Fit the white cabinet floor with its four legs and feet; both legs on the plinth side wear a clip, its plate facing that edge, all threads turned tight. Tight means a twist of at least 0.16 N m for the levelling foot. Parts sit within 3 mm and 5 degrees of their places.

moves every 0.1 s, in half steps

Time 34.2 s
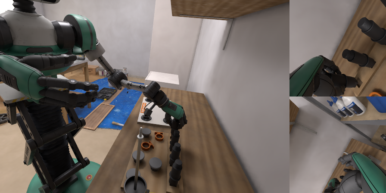C525 R467524325572502569563539433096t515488623i521606624m504606625r487607622l472604602e361578325 L545597387524592531410509542025t515473624i521433625m504433625r488438622l473436609e465568452

L502394524502502502500
L503394538504504504500
L505400555504504504500
L504412571505506506500
L507426585507506509500
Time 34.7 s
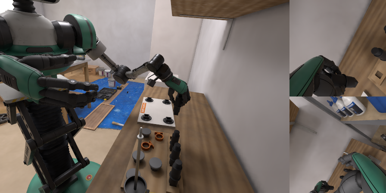C525 R467524325572502569563539433096t515488623i521606624m504606625r487607622l472604602e361578325 L546571398522592533411506546025t515473624i521433625m504433625r488438622l473436609e471561458

L510440595507508509500
L511456603507506509500
L511472609505506508500
L511488611
L511500613502500502500
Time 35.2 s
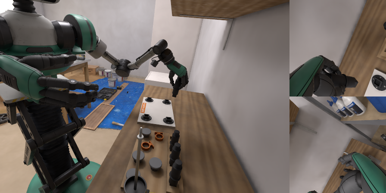C525 R467524325572502569563539433096t515488623i521606624m504606625r487607622l472604602e361578325 L549561426518592536414497551025t515473624i521433625m504433625r488438622l473436609e469555475

L511514613
L511524611500496500500
L511532609496492498500
L509536609496492498500
L509542607496492496500
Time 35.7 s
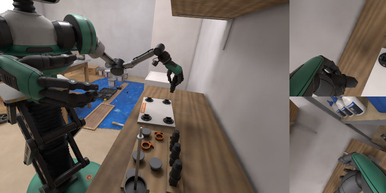C525 R467524325572502569563539433096t515488623i521606624m504606625r487607622l472604602e361578325 L552568456517592535412499547025t515473624i521433625m504433625r488438622l473436609e457558487

L509546605495490494500t500485496
L509550603495488494500
L510552599494490496500
L508550591495490494500
L505544579495490494500
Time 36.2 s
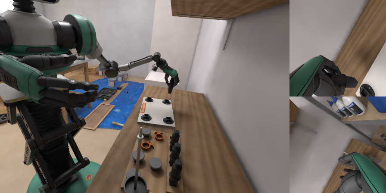C525 R467524325572503569563539433096t515488623i521606624m504606625r487607622l472604602e361578325 L554581482519593531408506539025t515473624i521433625m504433625r488438622l473436609e446564489

L505534559496492496500
L503522536498496498500
L501510516
hold
hold
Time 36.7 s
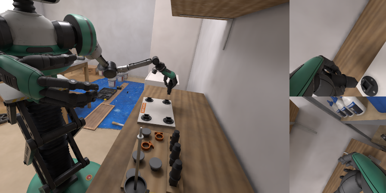C525 R467524325572503569563539433096t515488623i521606624m504606625r487607622l472604602e361578325 L555586492520593529407509535025t515473624i521433625m504433625r488438622l473436609e443565489

hold
hold
hold
L500496498
hold
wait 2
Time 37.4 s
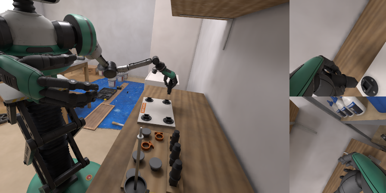C525 R467524325572502569563539433096t515488623i521606624m504606625r487607622l472604602e361578325 L555586491520593530407509535025t515473624i521433625m504433625r488438622l473436609e444565489

L498516500
L496534502
L494550501502500502500
L494552501
L496546500
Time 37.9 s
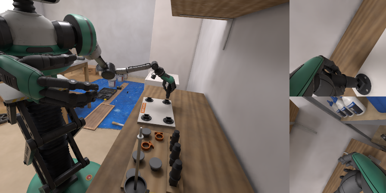C525 R467524325572503569563539433096t515488623i521606624m504606625r487607622l472604602e361578325 L554596492519593530407508535025t515473624i521433625m504433625r488438622l473436609e441567487

L498532500
L500524500
L500520500
L500510500
hold
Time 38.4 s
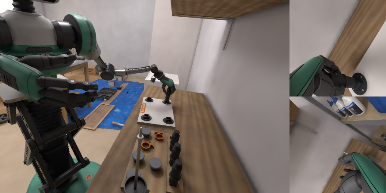C525 R466524325572502569563539433096t515488623i521606624m504606625r487607622l472604602e361578325 L554601491520593530407508535025t514473624i521433625m504433625r488438622l473436609e440568486

hold
L500506500
L500508500
L500518500
L500528502
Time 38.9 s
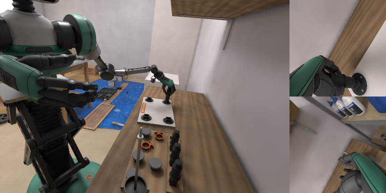C525 R466524325572502569563539433096t515488623i521606624m504606625r487607622l472604602e361578325 L554601491520593531407509535025t513473624i521433625m504433625r488438622l473436609e440568486

L498538502
L498544502
L498544502t505485496i500508498m501505498
L498548502
L498548504
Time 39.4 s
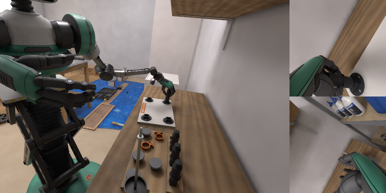C525 R465524325572502569563539433096t515488623i521606624m504606625r487607622l472604602e361578325 L554604491521593531407510535025t511472623i521433625m504431625r488438622l473436609e440569485

hold
L498542504
L498542504
L498544504
L498544506
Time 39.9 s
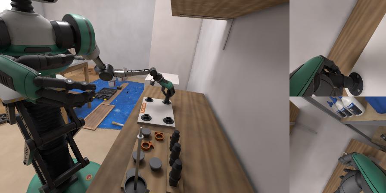C525 R465524325572502569563539433096t515488623i521606624m504606625r487607622l472604602e361578325 L554605491522593531407510535025t511472623i520433625m504431625r488438622l473436609e440569485

L498546504
L500548504
L500548504
L500550504
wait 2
L500544506t503493499i500504499m500503499
L500536506t501500500i500501500m500501500
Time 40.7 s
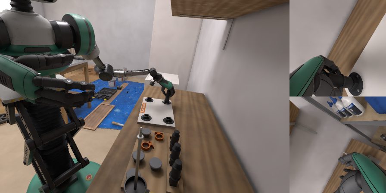C525 R465524325572502569563539433096t515488623i521606624m504606625r487607622l472604602e361578325 L554606491522592531407510535025t510472623i520433625m504431625r488438622l473436609e440569485

L500530506t500501500i500499500m500499500r500499500l500499500
L500524504t501502500i500498500m500498500r500498500l500498500
L500516506t501502501i500497501m500498500r500497500l500497500
L500510506t501503501i501496501m500497500r500496500l500496500
Lt503512502i501489501m500492500r500488500l500488500
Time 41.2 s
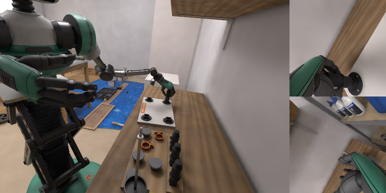C525 R466524325572502569563539433096t515488623i521606624m504606625r487607622l472604602e361578325 L554606491520593530407509535030t510474622i520430625m504428625r488435622l473433609e440569485

Lt505520502i501482500m500487500r500485500l499480500
Lt506520501i501483500r500487500l500483500
Lt503508500i501494500r500489500l500491499
Lt501500500i500502500
L500498498t500496500
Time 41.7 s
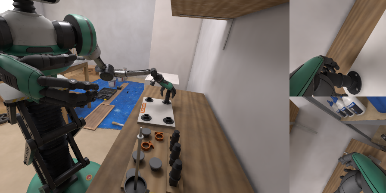C525 R466524325572502569563539433096t515488623i521606624m504606625r487607622l472604602e361578325 L554607492519593530407508535063t515493624i521414625m503416625r488416622l472413609e440569485

L498490496
L495476492500500498500
L489456483
L484436471500500496500
L482428454500504494500
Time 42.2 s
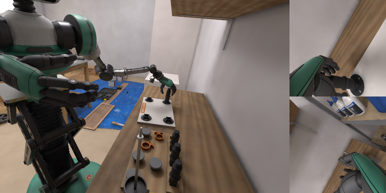C525 R467524325572503569563539433096t515488623i521606624m504606625r487607622l472604602e361578325 L552598488521593530407510535060t515491624i521416625m503416625r488415622l472413609e438569486

L480436432498510496500
L481450414496514496500
L482462404494516496500
L484470400492518495500
L484472400492520495500
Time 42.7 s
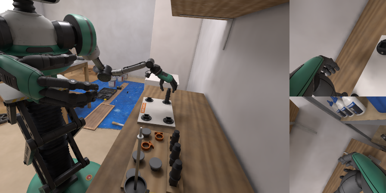C525 R467524325572502569563539433096t515488623i521606624m504606625r487607622l472604602e361578325 L547585465529593524413515546060t515491624i521416625m503416625r488415622l472413609e436571484

L482472398494518496500
L482474398496518496500
L482480398496518496500
L483486396498518498500
L483488396498518498500
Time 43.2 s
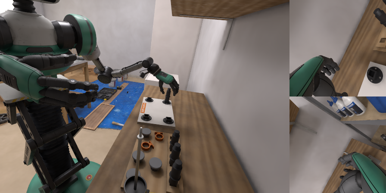C525 R467524325572502569563539433096t515488623i521606624m504606625r487607622l472604602e361578325 L543579438536592516422520559060t515491624i521416625m503416625r488415622l472413609e439572480

L485492396500518498500
L483496394502518500500
L483500394504518500500e531506462
L485502396504516500500
L485504396504516500500
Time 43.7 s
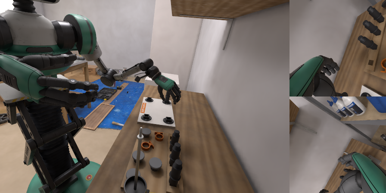C525 R467524325572503569563539433096t515488623i521606624m504606625r487607622l472604602e361578325 L539579410538591512433519571060t515491624i521416625m503416625r488415622l472413609e447574471

L483506394504516502500
L483508394504516502500
L483510394504516502500
L483512396506516502500
L484512400506516502500
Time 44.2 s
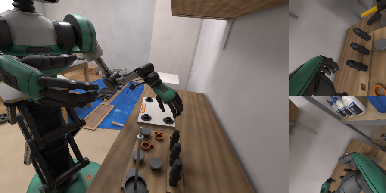C525 R467524325572503569563539433096t515488623i521606624m504606625r487607622l472604602e361578325 L534581381538592512443513581060t515491624i521416625m503416625r488415622l472413609e456574457

L486510408504514502500
L488508427504512502500
L492506449504510502500
L495504469
hold
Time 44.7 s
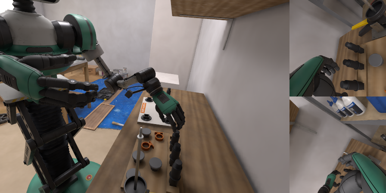C525 R467524325572502569563539433096t515488623i521606624m504606625r487607622l472604602e361578325 L532583364537592512451509587060t515491624i521416625m503416625r488415622l472413609e461572445

hold
hold
L500500500
L502504500t500497500i500503500m501503500r500503500l500504500
L508518503t500495500i500505500m501505500r500505500l500506500
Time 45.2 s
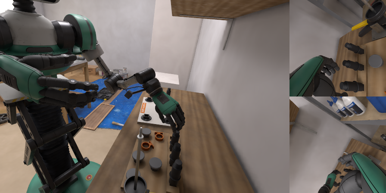C525 R467524325572502569563539433096t515488623i521606624m504606625r487607622l472604602e361578325 L532584364537592511451509587059t515490624i521416625m504416625r488415622l472414609e461572445

L518536505t500495500i500505500m500505500r500505500l500506500
L527556508t500495500i500505500m500505500r500505500l500505500
L533570511t500496500i500505500m500505500r500505500
L531572511t500499500i500501500m500501500
L525562508t500493500i500503500m500502500
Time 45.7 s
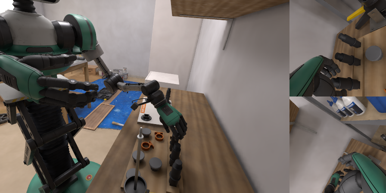C525 R467524325572503569563539433096t515488623i521606624m504606625r487607622l472604602e361578325 L538598366537592511451509587045t515483624i521424625m504424625r488424622l472422609e459573446

L520548506t499500500i500501500m500501500
L514534505t500494499i500505499m500503499
L508518503t500501500i501500500m500501500
Li500499500
Lm500499501
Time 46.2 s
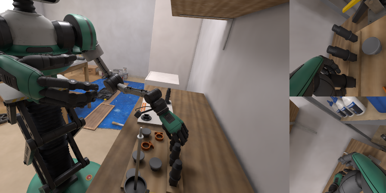C525 R467524325572502569563539433096t515488623i521606624m504606625r487607622l472604602e361578325 L542606367537592511451509587041t515481624i521425625m504425625r488424622l472422609e459573446

Lm500499500
Lt500498500i500502500m500503500r500503500l500504500
Lt500495500i500504500m500505500r500505500l500506500
Li500504500m500505500r500506500l500506500
Lt500496500i500504500m500505500r500506500l500506500
Lt500496500i500504500m500505500r500506500l500505500
